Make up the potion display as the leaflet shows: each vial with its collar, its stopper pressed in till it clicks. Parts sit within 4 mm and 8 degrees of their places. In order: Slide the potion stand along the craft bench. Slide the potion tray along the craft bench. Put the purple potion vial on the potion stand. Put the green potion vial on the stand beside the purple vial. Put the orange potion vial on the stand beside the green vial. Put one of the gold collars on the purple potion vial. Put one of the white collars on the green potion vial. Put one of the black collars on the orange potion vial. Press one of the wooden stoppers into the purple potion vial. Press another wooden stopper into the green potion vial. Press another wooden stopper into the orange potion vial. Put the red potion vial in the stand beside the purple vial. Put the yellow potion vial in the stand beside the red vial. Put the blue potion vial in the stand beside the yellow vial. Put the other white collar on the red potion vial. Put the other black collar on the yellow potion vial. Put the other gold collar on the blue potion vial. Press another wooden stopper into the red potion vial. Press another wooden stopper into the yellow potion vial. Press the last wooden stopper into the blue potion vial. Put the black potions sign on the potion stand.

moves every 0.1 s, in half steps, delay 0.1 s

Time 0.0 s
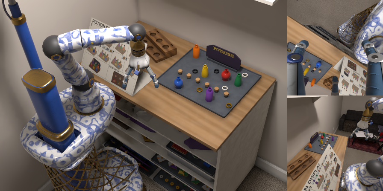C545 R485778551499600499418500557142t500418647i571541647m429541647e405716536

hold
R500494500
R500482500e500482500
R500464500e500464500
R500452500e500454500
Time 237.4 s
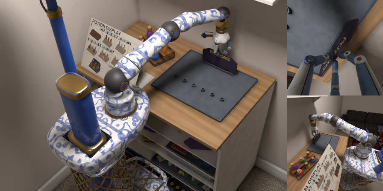C545 R589826644502600501564498577016t500485647i516509647m487507647e520751600

Rt500505500i496497500m505497500
Rt500499500i495497500m501499499
Rt500499500i495497500
Ri495497499
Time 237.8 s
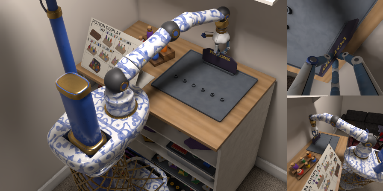C545 R589826644502600501564498577010t500486647i511507647m490506647e520751600

Ri494497499
Rt500501499i495497499
Rt500502499i498498499m501499500
Rt500513494i487492491m513492492
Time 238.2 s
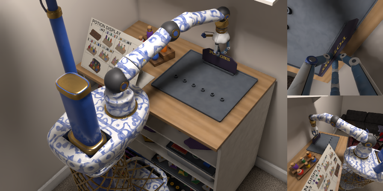C545 R589826644502600501564498577007t500485647i507505647m490506646e520751600

Rt500523487i476485479m525486481
Rt500529481i470481470m531482472
Rt500527482
Ri471481472
hold
R500496500
R500492500
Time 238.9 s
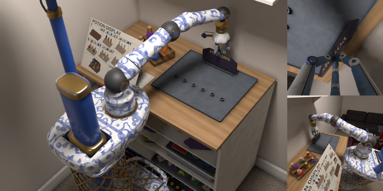C545 R589826644502600501564498577000t500489646i504504645m494504645e520751600

R500480500
R499466502
R491450506500502500500
R478442514500504500500
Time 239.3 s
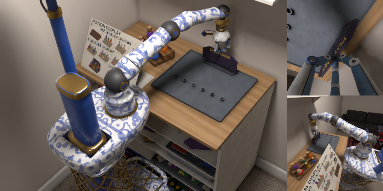C545 R589822644502600501564498577000t500489646i504504645m494504645e519750599

R453446531501506498500
R430458546502508497500e440436526
R416470556502508497500
R415480557501508498500
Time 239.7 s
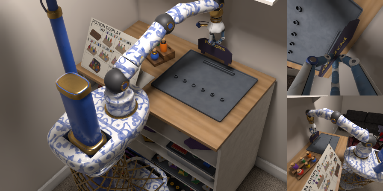C545 R580811651503600502567496574000t500489646i504504645m494504645e511740602

R415488557501510498500
R414492559501510498500
R414492559503510500500
R415496557503510500500
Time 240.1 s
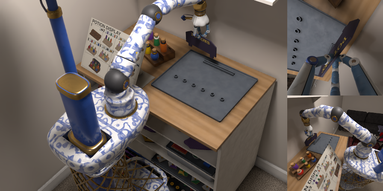C545 R562808663506600503572494569000t500489646i504504645m494504645e498731607

R415498557502510497500
R414500559502510497500
R414498559501510498500
R415498557503510500500
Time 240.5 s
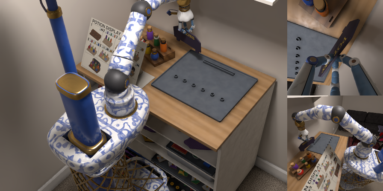C545 R543808676508600504577491563000t500489646i504504645m494504645e487729611

R414500559504510498500
R414502559502510497500
R414504559502510497500
R418506557503508500500
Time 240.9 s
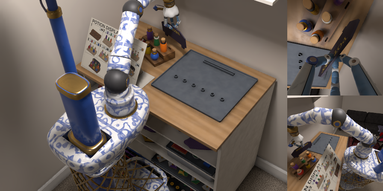C545 R525808688511599505581489557000t500489646i504504645m494504645e477731616

R439514540503506500500e467526523
R464520523e474520516
R485514511501502498500e489510509
R496504502
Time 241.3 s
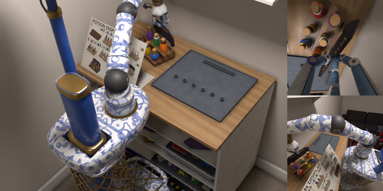C545 R512811698512599505584487553000t500489646i504504645m494504645e470736621

R500500500
hold
hold
R498500499
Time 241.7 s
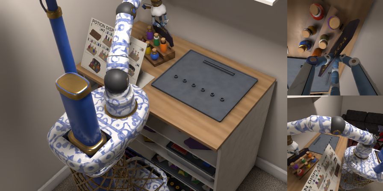C545 R511812698512599505584487552000t500489646i504504645m494504645e470736621

R491506496501498498500
R483512496502496497500
R483514496503496495500
R488514496
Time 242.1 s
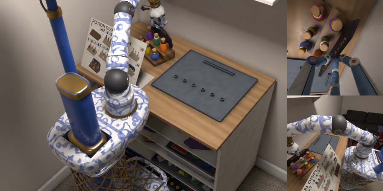C545 R509814698514599507583485554000t500489646i504504645m494504645e468734621

R492510497
R498506496
R498504496498500499500
R498504496
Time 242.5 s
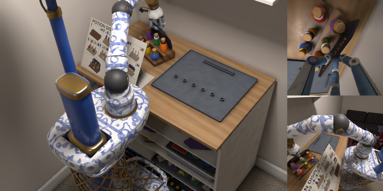C545 R508815697515599508582483554000t500489646i504504645m494504644e465733620

R497502498
R496502499
R496502499
R496502499
